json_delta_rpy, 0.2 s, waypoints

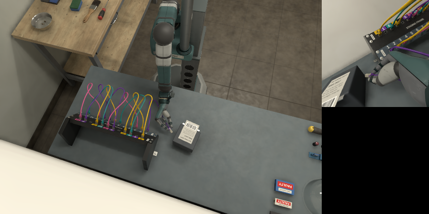R -61 598 890, -68 62 -39, 68 73 -2, 2, tips 16 34 125, 16 58 126, 6 45 63. Base. Camera -161 949 2090, 13 -36 -93, -97 -23 -5

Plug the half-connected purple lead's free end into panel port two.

{"arm": {"position": {"x": 12.0, "y": -0.8, "z": 40.2}, "rotation": {"roll": -1.7, "pitch": -1.9, "yaw": -0.5}, "grip": 0.00, "thumb": {"thumb_x": 0.0, "thumb_y": 10.1, "thumb_z": -3.0}, "index": {"index_x": 1.8, "index_y": -10.7, "index_z": -3.3}, "middle": {"middle_x": -0.1, "middle_y": -0.1, "middle_z": 0.0}}}
